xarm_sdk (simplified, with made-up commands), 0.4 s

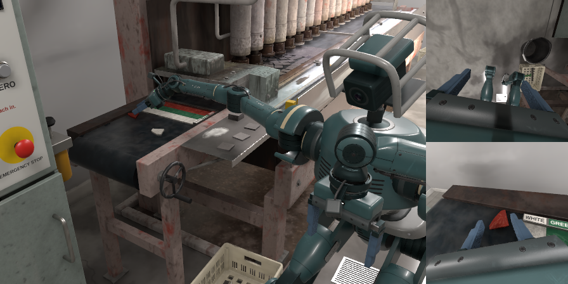R 145 -958 836, 55 -64 -54, -75 -66 0, 58. L 395 132 930, 0 0 -100, 0 -100 0, 110. Base. Camera 955 395 1433, -61 -66 -44, -73 68 -2
right.set_servo_cartesian([145.4, -958.4, 836.4, 179.7, -57.4, -48.6])
right.set_gripper_position(446)
left.set_servo_cartesian([395.0, 132.2, 929.9, 180.0, 0.0, 0.0])
left.set_gripper_position(850)
base.move(0.0, 0.0, 0.0)

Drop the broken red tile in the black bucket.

right.set_servo_cartesian([150.5, -961.9, 824.3, 178.7, -57.3, -48.3])
